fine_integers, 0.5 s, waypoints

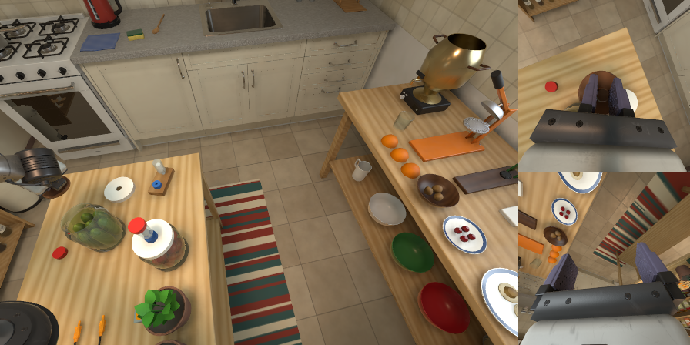R 598 -459 428, 4 4 -100, -100 0 -4, 94. L 173 760 209, -14 63 -76, 98 22 0, 21. Base. Camera 220 38 778, 47 30 -83, 54 -84 0
59783,-45883,42791,-21794,21887,16,9400,17341,76015,20851,-15823,-19753,-5860,2094,0,0,0

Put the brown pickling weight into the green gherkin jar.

59812,-45885,42833,-21794,21886,15,9400,14936,62534,21127,-14804,-20340,-5388,43,1,-5,3
